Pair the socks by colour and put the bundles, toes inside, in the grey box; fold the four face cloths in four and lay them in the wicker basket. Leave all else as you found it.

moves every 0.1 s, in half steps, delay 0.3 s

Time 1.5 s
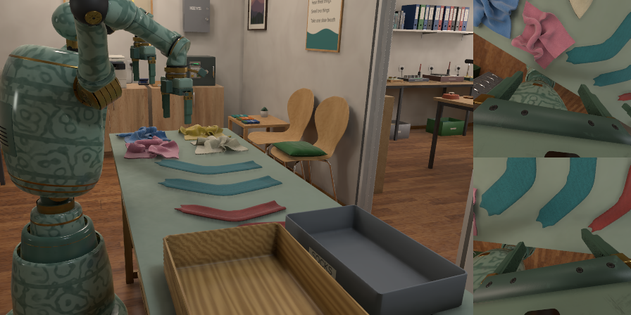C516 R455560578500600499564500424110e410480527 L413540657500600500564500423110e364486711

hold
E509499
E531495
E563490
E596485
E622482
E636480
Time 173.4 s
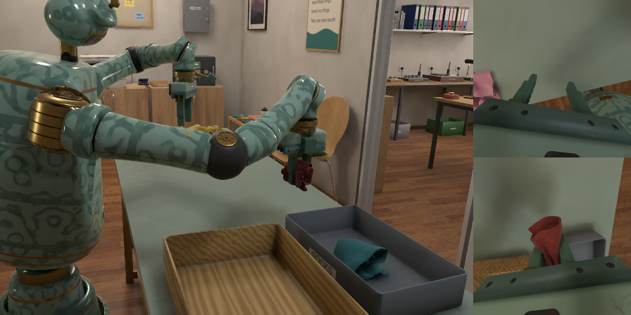C516 R541583498500600501593500538024e494550447 L459564584500600500479501402060e410518637

R540520445500504498497
R540526445500504498496
R536530449500506498509
R523520471500504498497
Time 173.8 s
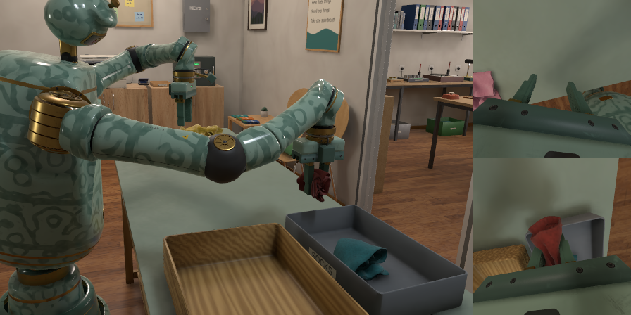C516 R549586486500600500593500536024e493552444 L459564584500600500479501402060e410518637

R507504491
hold
hold
R500500500
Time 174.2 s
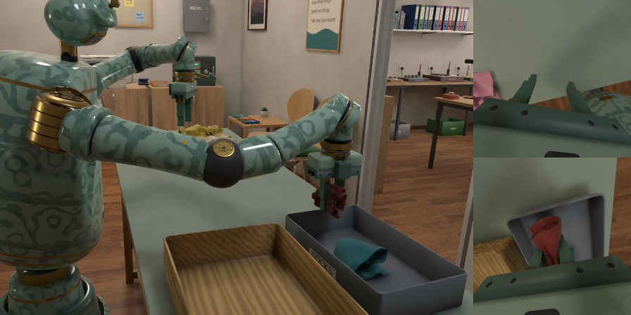C516 R554590479500600500594500533020e493553444 L459564584500600501479501402060e410518637

hold
hold
hold
R502520496
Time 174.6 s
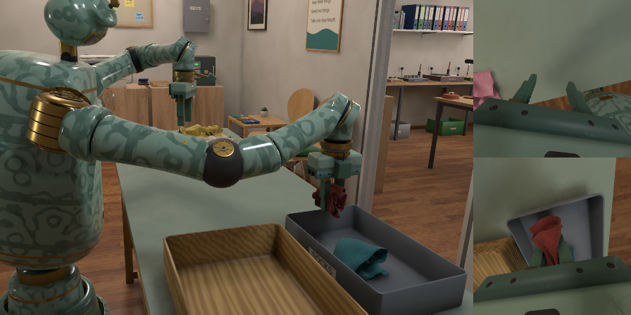C516 R554590479500600500594500533020e493553444 L459564584500600500479501402060e411518637

R505542493
R507550493
R507544493
R503538496
R502532498
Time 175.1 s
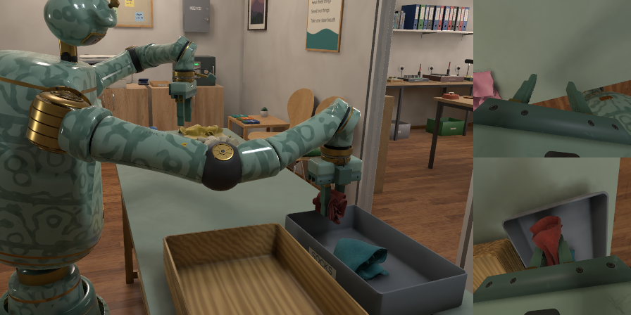C516 R555596478500600500594500533020e492556444 L459564584500600501479501402060e411518637

R500530498
R500528500
R500524500
R498520500
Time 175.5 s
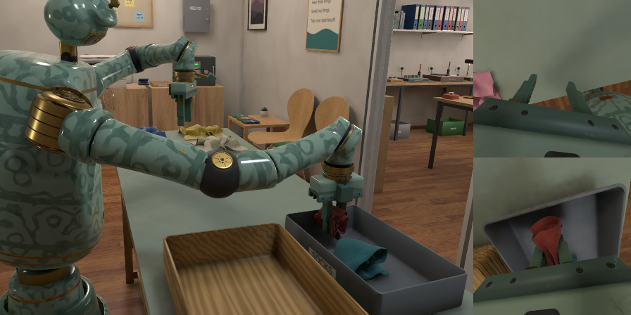C516 R556605477500600500594500533020e491560445 L459564584500600501479501402060e411518637

R498518500
R500514500
R500508498
hold
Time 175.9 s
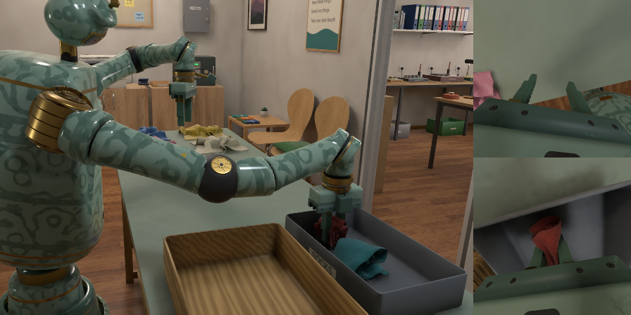C516 R556610477500600500594500534020e490562445 L459564584500600501479501402060e411518637

hold
hold
hold
R500500500500500500511
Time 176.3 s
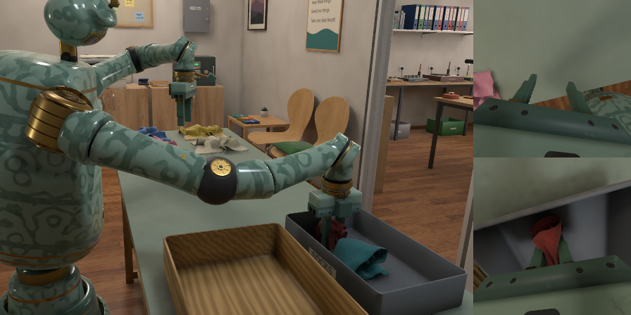C516 R556612477500600500594500534020e490562445 L459564584500600500479501402060e410518637

hold
hold
R498498500
R498498500500500500512
hold
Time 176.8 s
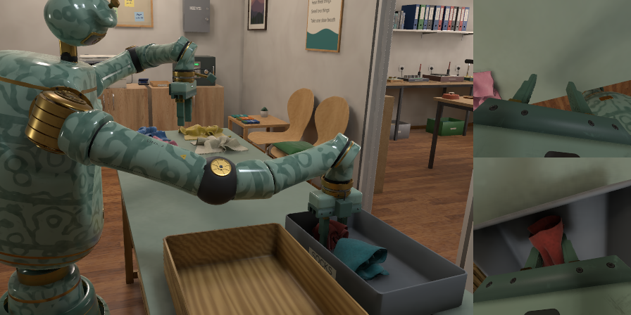C516 R556612477500600500594500534031e490562446 L459564584500600500479501402060e411518637

R500496500500500500512
hold
R498496500500500500511
R498494500
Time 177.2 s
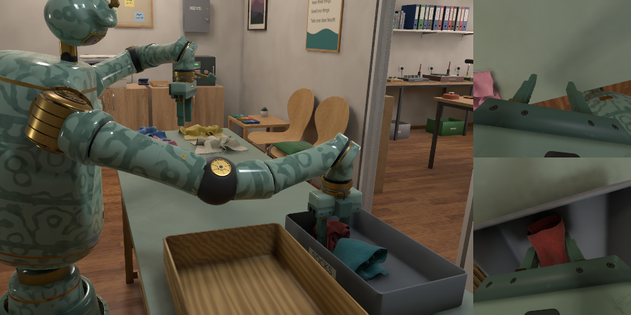C516 R556612477500600500594500534055e490562446 L459564584500600501479501402060e411518637

R500494498500500500512
R500492498
R498490500500500500511
R498486500
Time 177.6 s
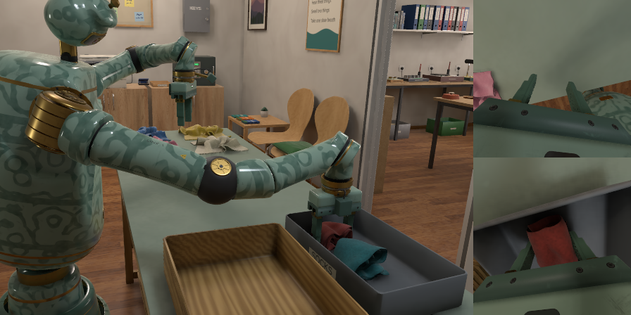C516 R556611477500600500594500534078e491562446 L459564584500600501479501402060e411518637

R500480500500500500506
R500476500
R498472500
R496464498
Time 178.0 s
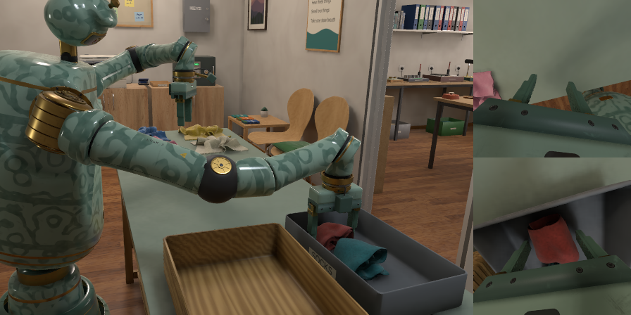C516 R556608477500600500594500534095e491561445 L459564584500600501479501402060e411518637

R496456498
R496448498
R496442498
R496436498
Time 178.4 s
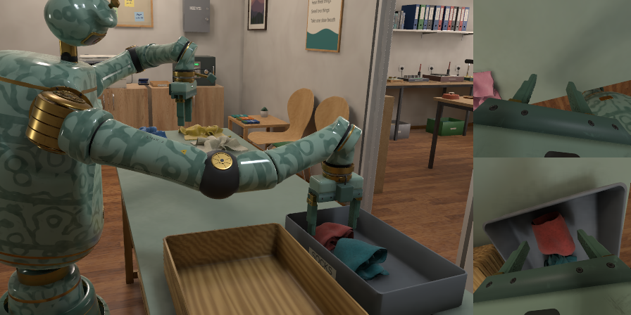C516 R555600477500600500594500534095e492558444 L459564584500600501479501402060e411518637

R496442498
R496466500
R498490500
hold
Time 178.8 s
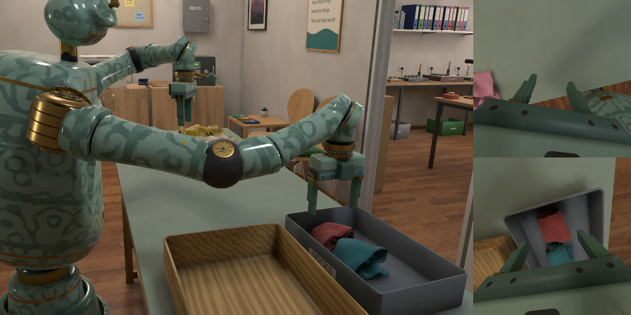C516 R555588477500600500594500533095e493551443 L459564584500600501479501402060e411518637

hold
B500501500
B500507500
B500515500
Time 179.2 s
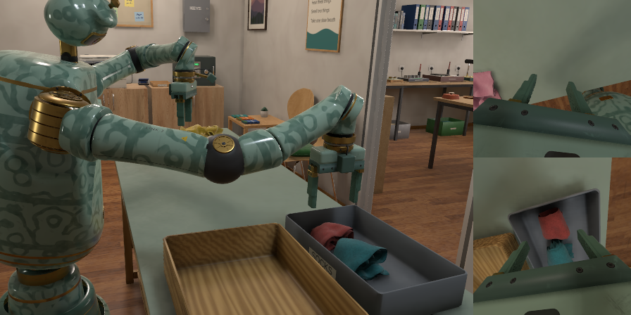C516 R555586477500600500594500533095e493551443 L459564584500600501479501402060e411518637

B500524501
B500533501
B499541501
B499547501
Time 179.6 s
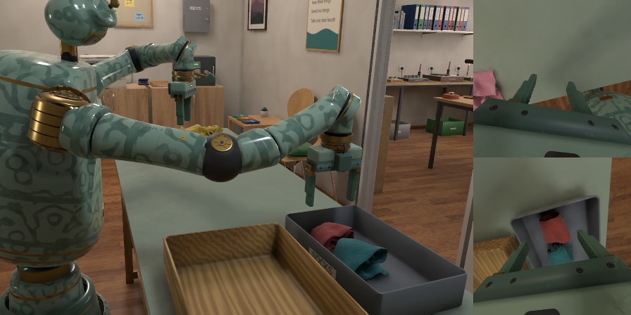C516 R553587483500600500594500534095e491551450 L457564590500600501479501402060e408518643

B500553501
B500557501
B499560501
B499562501
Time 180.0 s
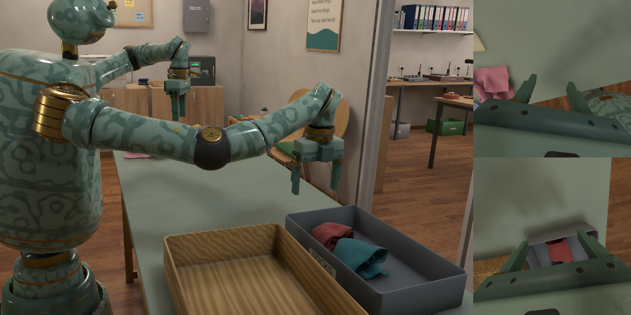C516 R546586503500600500594500534095e485551469 L450564609500600501480501402060e401518662

B500562501
B500560501
B499558502
B499554501
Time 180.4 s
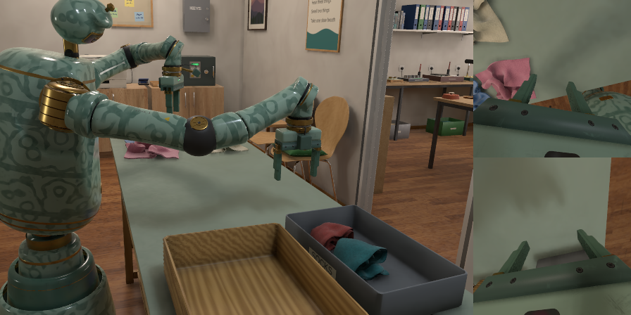C516 R538586529500600500594500534095e476551495 L441564635500600500480501402060e392518688

B500548501
B500542501
B500534501
B500526501
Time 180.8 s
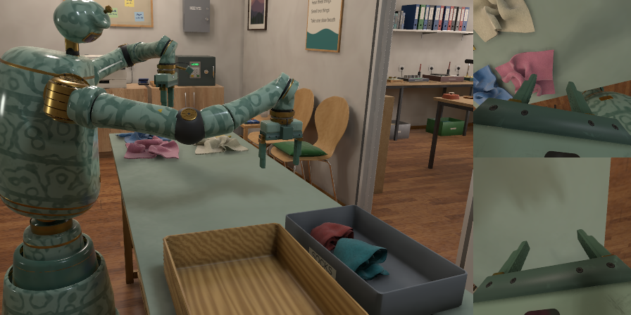C516 R530586552500600500594500535095e469551518 L433564658500600500480500402060e384518710

B500517500
B500508500
hold
hold
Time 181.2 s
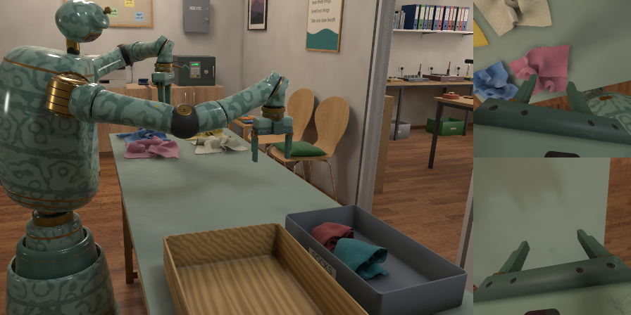C516 R526586564500600499594500535095e465551529 L429564670500600500480500402060e380518722

hold
hold
E505500
E526502
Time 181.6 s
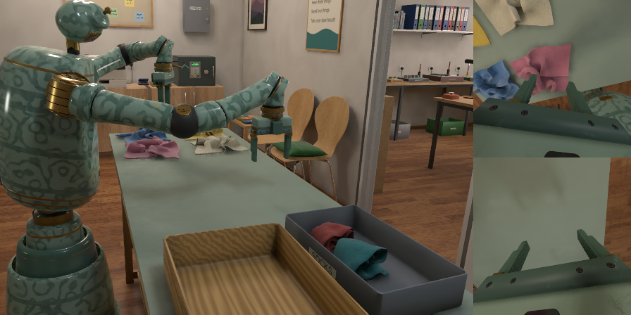C516 R526586564500600500594500535095e465551530 L429564670500600500481501402060e380518722

E557505
E590508
E613511
E621511
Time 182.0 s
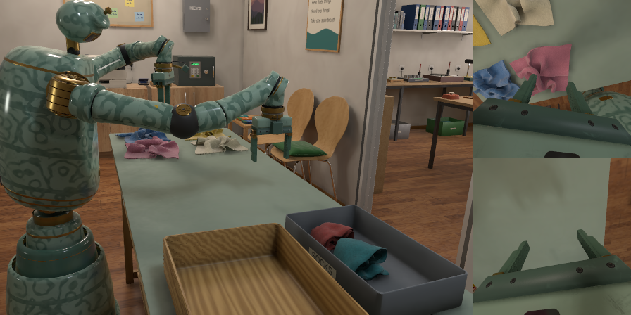C516 R526586564500600500594500535095e465551530 L429564670500600501481501402060e380518722

E609510
E581508
hold
hold
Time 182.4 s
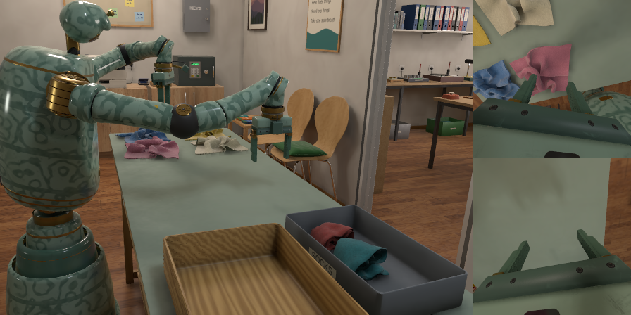C516 R526586564500600500594500535095e465551530 L429564670500600501481501402060e380518722

hold
hold
hold
hold
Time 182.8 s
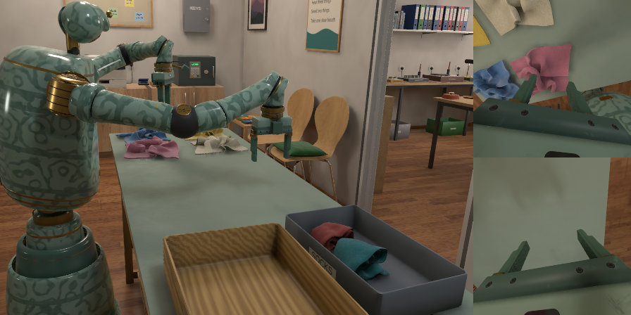C516 R526586564500600500594500535095e465551530 L429564670500600501481501402060e380518722

hold
R470494523502502501495 L495502516500508500500
R443492547502504501490 L492506534498516499496
R431492556502502501500 L489510542500518497500
R431492556503502502496 L490510540500518497500
R435494554505504504500 L491512536498518499500
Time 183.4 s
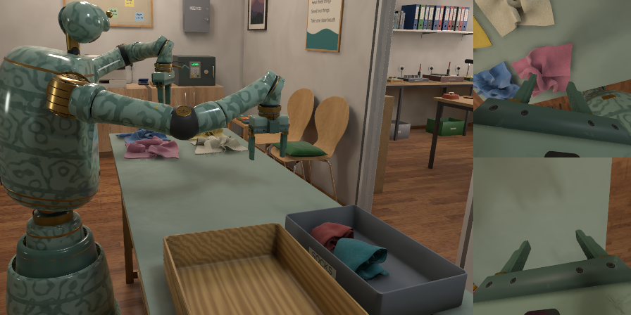C516 R521586569500600500594500533085e465552528 L429564673500600500475500403056e377520724

R434494555505504504495 L491512536498518499496
R434494558502504504500 L491514536501518498500
R434496558502504504495 L492516534501518498500
R437498558503502502500 L493516532500518497500
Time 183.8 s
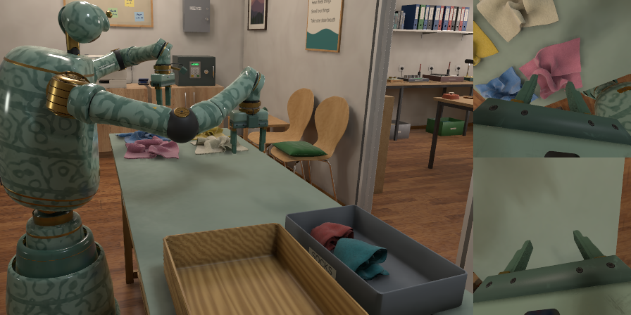C516 R506585582500600503595499531076e464552525 L427567682502600499461499408052e370525727

R438496556503502502496e502504521 L493516532498518499496
R437496558505504504500 L493516530500520500500
R439498559505504504495 L492518527500520497500
R441498559 L492520527500518497500
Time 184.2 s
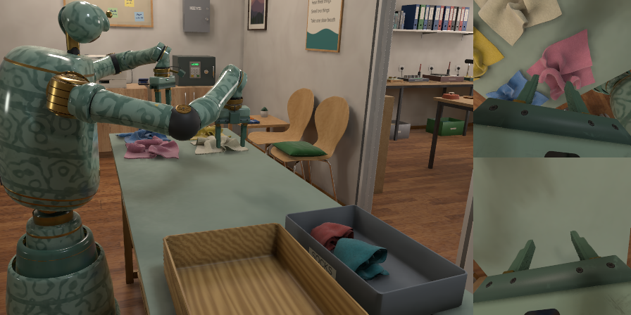C516 R493584594499600505596499528067e465552529 L426571689503600498449499414048e364529729

R441498559503502502495 L492518527500518497496
R441500559503504502500 L494518525501518498500
R441502559504506501496e499504544 L495520524500518500500
R444502558504506501500e497508548 L496522522498520499500
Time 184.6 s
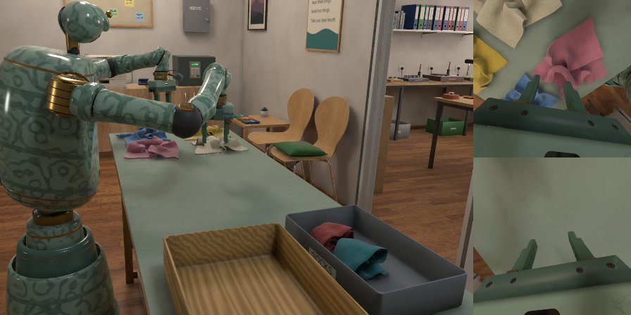C516 R480584608498600507597500526057e465551536 L424575696504600497436500423044e359533730

R443506560503504502495 L494524521498520499496
R445510561503504502500 L494524521498520499500
R447514561504506501496 L496526519500520500497
R445518561504506501500 L496528519501520498500
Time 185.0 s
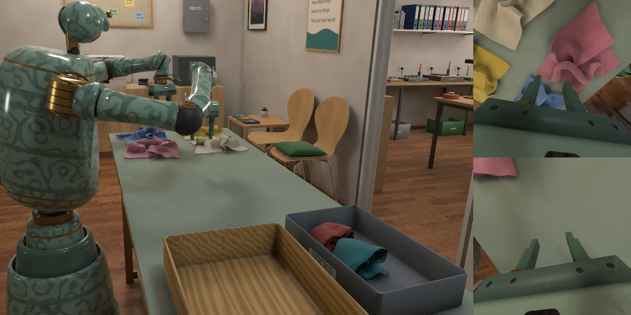C516 R467585621498599510598500522048e465552546 L423580701504600495426500433040e355536731

R445520561504506501495e482522554 L496530519500520497500
R447522561504506501500e479526554 L494530518498520499500
R449524562504504501495e477522555 L495530516498520499496
R449526562504504501500e474522555 L496532515498520499500
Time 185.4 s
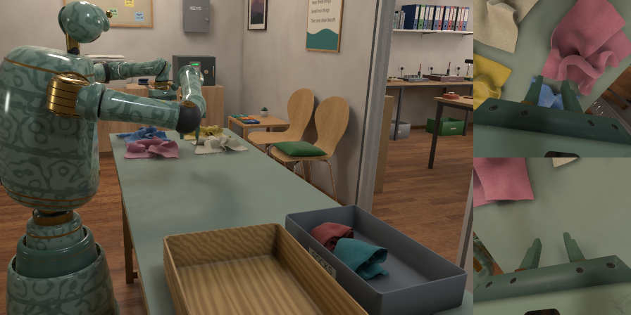C516 R455589635498599513598500517039e462554558 L423587705504600494416500446037e352538731

R449526562504506501496 L495534514500520500500
R449528562504506501500 L496534512500522500500
R453528560504506501500 L497532510500520497500
R471516536 L498520506500510497500
